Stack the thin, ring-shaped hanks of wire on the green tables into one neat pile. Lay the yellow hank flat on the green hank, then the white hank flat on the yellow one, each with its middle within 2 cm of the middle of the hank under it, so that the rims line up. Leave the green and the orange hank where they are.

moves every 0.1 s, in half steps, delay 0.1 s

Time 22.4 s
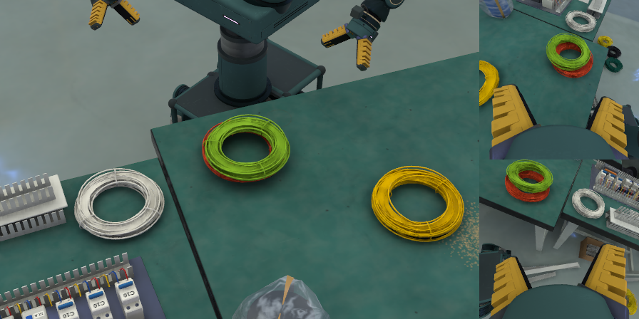C546 R414805663530566431431465436087e410700739 L559803628441564450437503577087e561695675

hold
L504502489502496499500
L507508472504490498500
L513514449508480498500
L519520429512472497500
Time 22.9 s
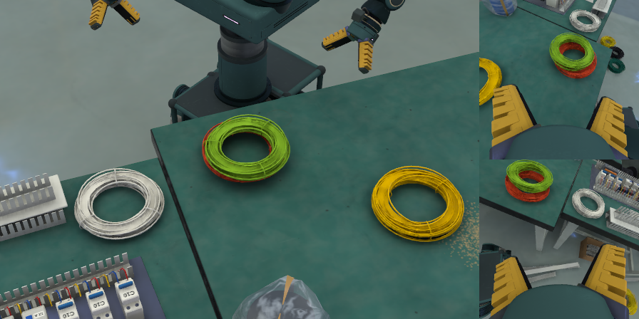C546 R414805663530566431431465436087e410700739 L560805622445566448431501573087e562696673

L524522417513466496500
L524524413515464495500
L525524410515464495500
L524524408514464493500
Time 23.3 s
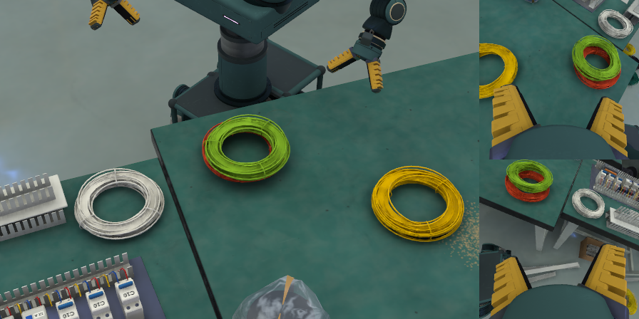C546 R414805663530566431431465436087e410700739 L565810605460573444416496555087e563700667

L527524409514464493500
L527524409514462493500
L526526412513464494500
L523528411513464496500
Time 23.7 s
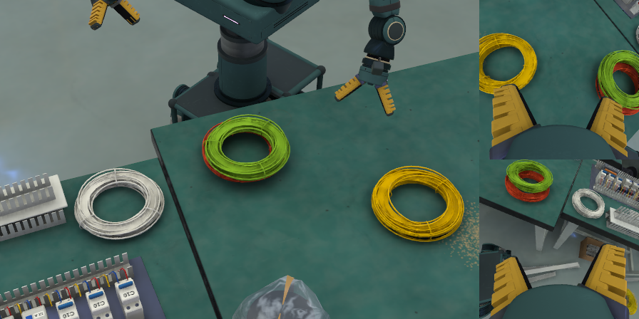C546 R414804663530566431431465436087e410700739 L571815587478580444405495531087e563706658

L526530412515464495500
L526532412514462493500
L523538415514462493500
L523544415514464493500
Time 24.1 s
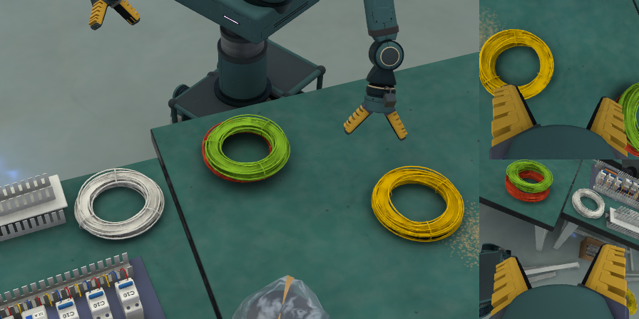C546 R414804663530566431431465436087e410700739 L576822569494586449400496506087e558715644

L521550419513468494500
L519558424511472495500
L515560439507480496500
L509554460
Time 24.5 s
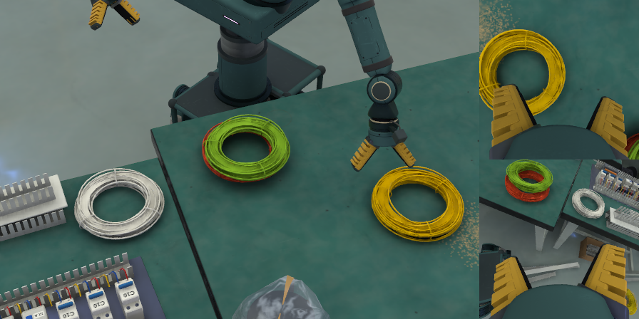C546 R414805663530566431431465436087e410700739 L579832555505589456401499488087e547727631

L506534481
hold
hold
hold
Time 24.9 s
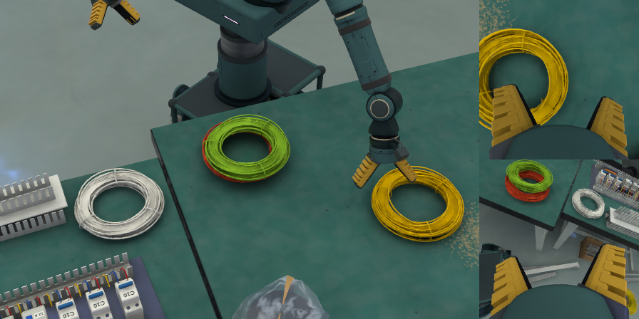C546 R413805663530566431431465436087e410700739 L580837551506590456401500486087e545737626

hold
hold
L501522493
L502546486
L502566481
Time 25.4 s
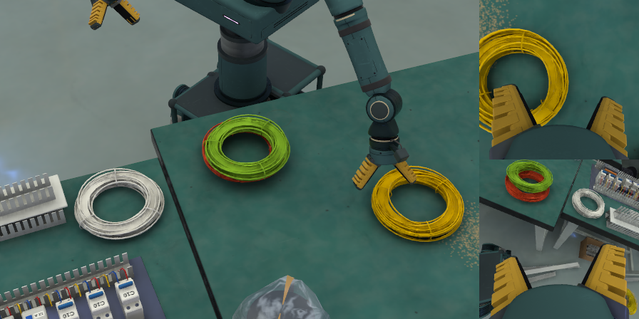C546 R413804663530566431431465436087e410700739 L580840551506590456401500486087e545738625

L504566480
L503558483
L503544488
L501524493
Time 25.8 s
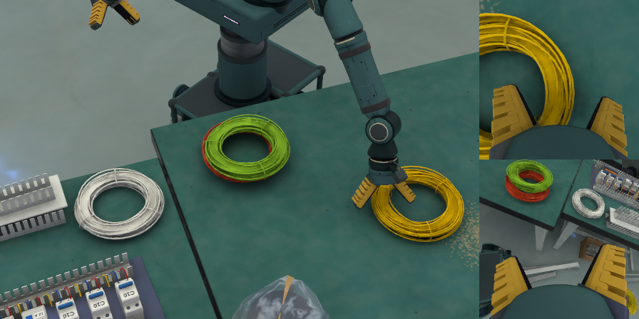C546 R414805663530566431431465436087e410700739 L581853546506590456401500486087e546752621

hold
hold
L500498500
L500500500500500500460
L500500500500500500460
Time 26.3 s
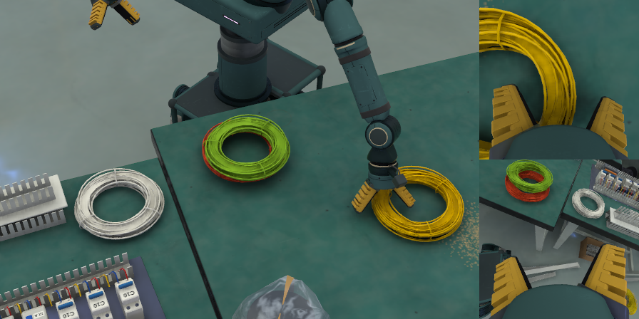C546 R414805663530566431431465436087e410700739 L581855546506590456401500485087e546753621

L500500500500500500460
hold
L500500500500500500460
L500500500500500500460
